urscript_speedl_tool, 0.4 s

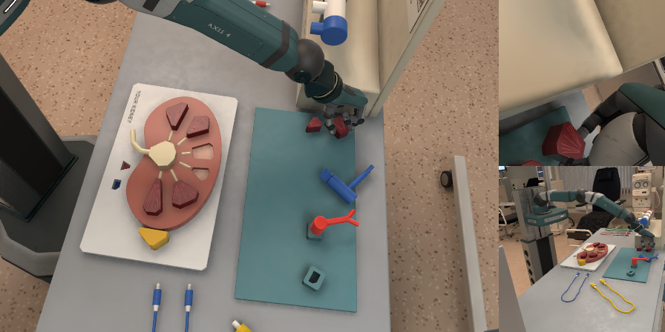R 246 781 484, 7 96 -26, 96 0 27, 15, tips 15 27 124, 15 69 125, 7 44 74. Camera 1664, 5 90 44, 100 -5 0

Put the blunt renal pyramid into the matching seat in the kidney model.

speedl(in_tool([-0.017, -0.015, 0.007, 0.06, 0.25, 0.35]), a=5)
rq_move(255)
set_thumb([0.000, 0.006, -0.002])
set_index([0.000, -0.008, -0.002])
set_middle([0.000, 0.000, -0.009])
